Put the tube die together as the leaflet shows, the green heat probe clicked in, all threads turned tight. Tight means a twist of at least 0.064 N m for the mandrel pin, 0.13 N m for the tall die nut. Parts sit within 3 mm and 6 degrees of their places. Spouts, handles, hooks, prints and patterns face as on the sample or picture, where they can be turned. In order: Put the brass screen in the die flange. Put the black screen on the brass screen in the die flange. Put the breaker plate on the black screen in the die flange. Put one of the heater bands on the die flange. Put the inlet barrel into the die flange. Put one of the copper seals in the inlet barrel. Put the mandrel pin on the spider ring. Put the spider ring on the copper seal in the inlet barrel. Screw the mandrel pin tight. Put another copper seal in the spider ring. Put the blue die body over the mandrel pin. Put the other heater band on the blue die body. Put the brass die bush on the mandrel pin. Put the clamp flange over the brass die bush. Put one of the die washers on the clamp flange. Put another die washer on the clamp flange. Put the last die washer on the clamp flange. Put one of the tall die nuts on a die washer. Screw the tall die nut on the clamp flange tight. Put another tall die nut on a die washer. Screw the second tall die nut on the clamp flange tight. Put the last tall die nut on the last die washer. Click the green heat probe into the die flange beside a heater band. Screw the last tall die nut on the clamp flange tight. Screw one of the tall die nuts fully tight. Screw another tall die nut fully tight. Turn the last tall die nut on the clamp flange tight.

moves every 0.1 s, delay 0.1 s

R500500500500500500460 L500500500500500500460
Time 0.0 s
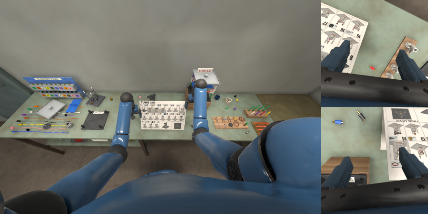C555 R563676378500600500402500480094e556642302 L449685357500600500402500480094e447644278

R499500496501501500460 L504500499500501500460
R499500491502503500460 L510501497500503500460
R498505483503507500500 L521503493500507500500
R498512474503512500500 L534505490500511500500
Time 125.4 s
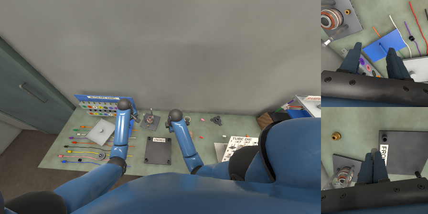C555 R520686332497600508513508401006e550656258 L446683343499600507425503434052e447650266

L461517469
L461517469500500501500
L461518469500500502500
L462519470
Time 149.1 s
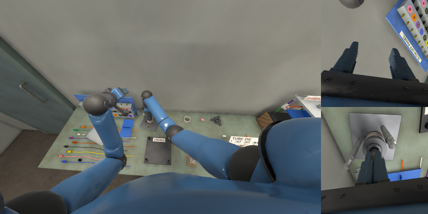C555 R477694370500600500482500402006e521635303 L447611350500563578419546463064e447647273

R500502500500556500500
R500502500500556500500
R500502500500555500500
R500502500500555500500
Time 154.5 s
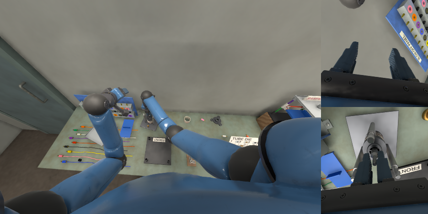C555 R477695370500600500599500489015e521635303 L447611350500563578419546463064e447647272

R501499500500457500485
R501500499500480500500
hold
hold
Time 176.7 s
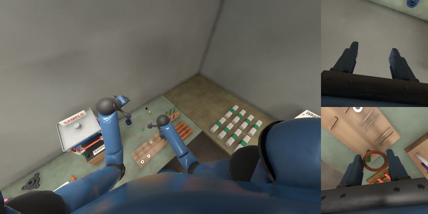C555 R505701328499600504481496598048e548656260 L441638355495576565421536451064e446652262

R513469477502474500500 L490549509491497502500
R510476483502480500500 L490549508491497502500
R506485489501487500500 L490549508491498502500
R503494494500494500500 L490548509491499502500
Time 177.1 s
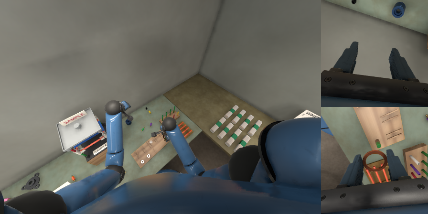C555 R510688319495600508446491583048e554656251 L437660359490584554422527444064e445652259

R500498498500498500500 L490548509491499502500
R500500500 L490548508492498502500
L490548508492498502500
L490548508491499503500
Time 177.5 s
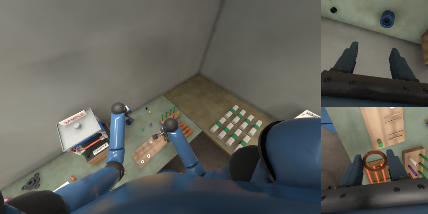C555 R511686317495600508441491580048e555656250 L433682362487590541422516439064e445652261

L491547508491500503500
L491544507492500502500
L492539506493499502500
L494528505494499502500
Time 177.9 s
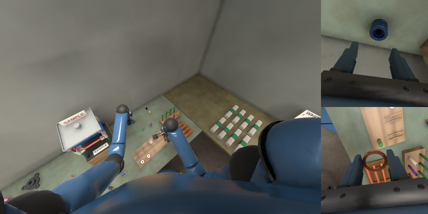C555 R511686317495600508441491580048e555656250 L428703366483594529422505437064e444649269

L497516503496500501500
L499507501
hold
hold
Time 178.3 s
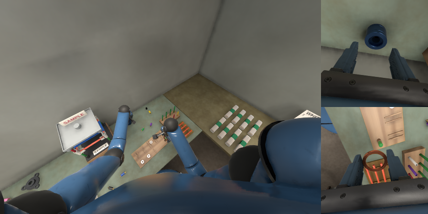C555 R511686317495600507441491580048e555656250 L426712367481596522423500436064e443646275

hold
L500506499
L500513499
L500517499
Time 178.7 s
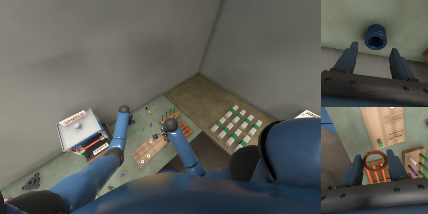C555 R511686317495600508441491580048e555656250 L426713367481596523423500436064e443646275

L500518499
L500517499
L500513500
L501507500
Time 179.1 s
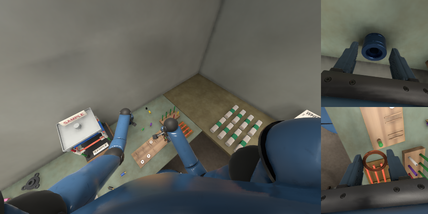C555 R511686317495600508441491580048e555656250 L426721367481596522423500436064e443645276

hold
hold
L500499500500500500473
hold
hold
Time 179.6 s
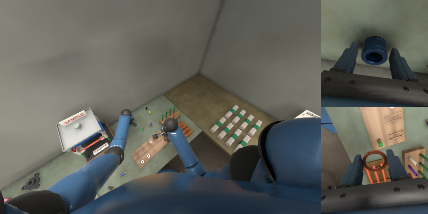C555 R511686317495600508441491580048e555656250 L427723367481596523423500436064e443645277

hold
hold
L500500500
hold
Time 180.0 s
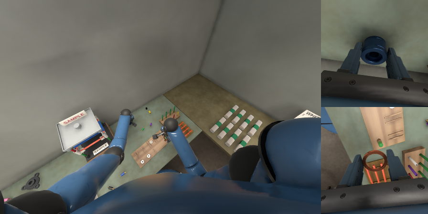C555 R511686317495600508441491580048e555656250 L427723367481596523423500436050e443645277

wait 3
L499500500
hold
hold
L500493500
L499484500
L498468500502499501500
L496454498504498502500
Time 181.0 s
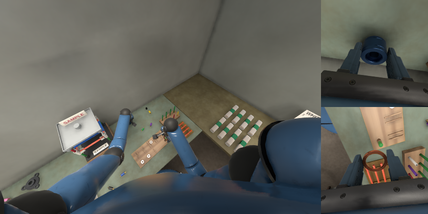C555 R511686317495600507441491580048e555656250 L426720367481596522423500436050e443645276

L495446496506497502500
L493443495508496502500
L492443495508495503500
L491444495508495503500
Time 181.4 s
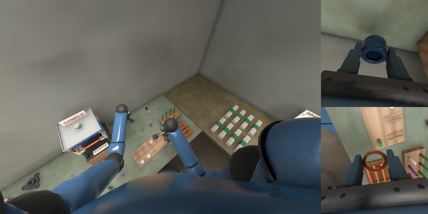C555 R511686317495600507441491580048e555656250 L424698365478593530426503433050e444649268

L491444495509495503500
L491444494509495503500
L490443494508495502500
L489443493509495502500
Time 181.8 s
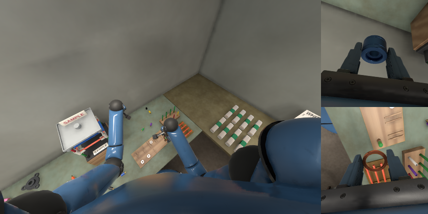C555 R511686317495600507441491580048e555656250 L420674363471587539430509429050e444650265

L488443493509495502500
L487444492509495502500
L486444491510494502500
L485445489510494501500
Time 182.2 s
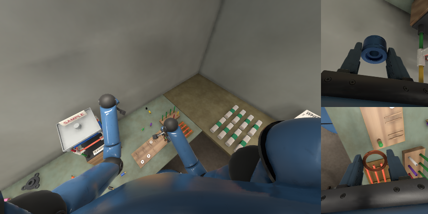C555 R511686317495600508441491580048e555656250 L415650359466581548435517426050e443649267

L482446487510493500500
L478448485511493500500
L474452481512492499500
L471457477511491498500
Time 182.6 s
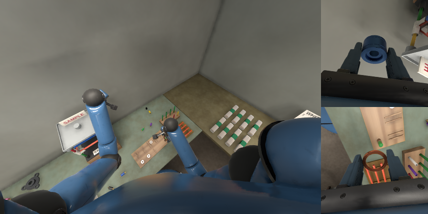C555 R511686317495600507441491580048e555656250 L407627354461573556443528423050e439647272

L466463474511490498500
L462470471511490497500
L460478468511489495500
L458484466510488494500
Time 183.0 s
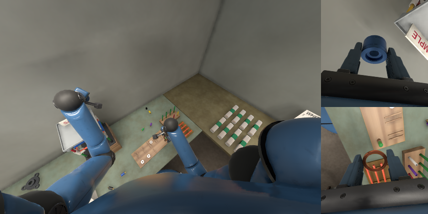C555 R511686317495600507441491580048e555656250 L393611342455565562456544422050e431645274

L457490465509488493500
L457495465509488492500
L458500465508488491500
L458503464506489491500
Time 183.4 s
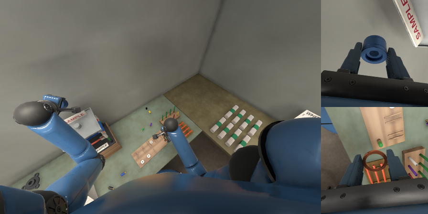C555 R511686317495600507441491580048e555656250 L374607327451561562476559423050e420645267

L458507465504489490500
L459512466503488489500
L461518467502488488500
L463524469500489487500
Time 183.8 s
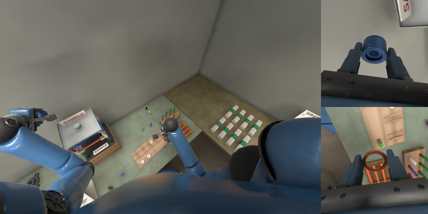C555 R511686317495600508441491580048e555656250 L356611312451565558499566425050e411645258

L466531471497490487500
L470537473495490487500
L474542476493491486500
L476544478492492486500
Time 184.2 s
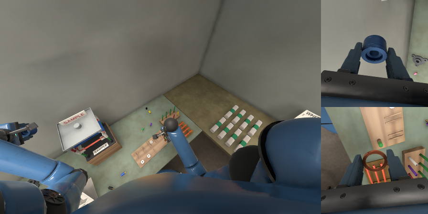C555 R511686317495600508441491580048e555656250 L340625299457576548525561425049e407645251

L478546479491492487500
L481547480490493487500
L483548480489494487500
L484548481488495487500
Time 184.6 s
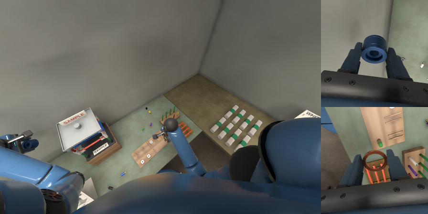C555 R511686317495600508441491580048e555656250 L330646289470590533545543422049e405645248

L485549481487495487500
L486548482487495488500
L488546483488496489500
L490541485489496490500
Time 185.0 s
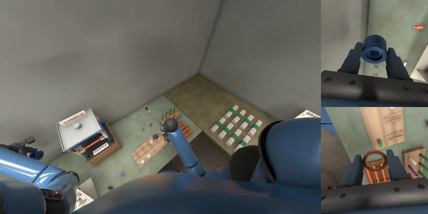C555 R511686317495600508441491580048e555656250 L323668281488598513558518421049e400642249

L493530489492497493500
L496517494495499496500
L498506497
L500500499499500500500
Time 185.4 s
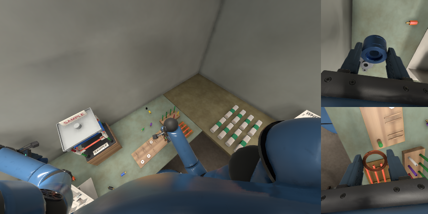C555 R512686317495600508441491580048e555656250 L320683275500600501563501422049e395638250

hold
hold
hold
hold
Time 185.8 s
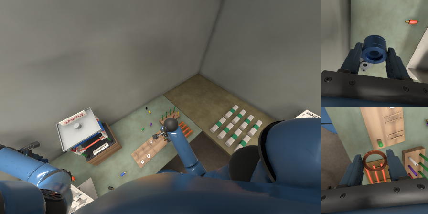C555 R511686317495600508441491580048e555656250 L319684275500600500563500422049e394638250

B499501501
B498503502
B497506504
B495509507
B493511509
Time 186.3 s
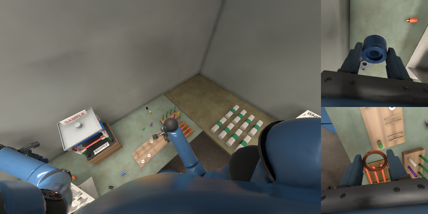C555 R511686317495600507441491580048e554656250 L319683275500600500563500422049e394638250

L499499499 B491514511
B490517513
B489519515
B487521517
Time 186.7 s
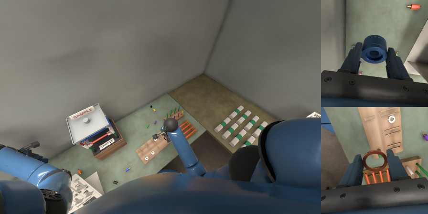C555 R511686317495600507441491580048e555656250 L319683275500600500563500422049e394638250

B485524520
B484526521
B483528523
B481530524
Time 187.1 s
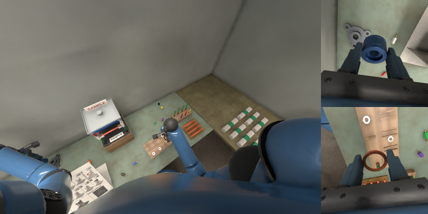C555 R511686317495600507441491580048e554656250 L319683275500600500563500422049e394638250

B480532526
B479534527
B478535529
B477536530
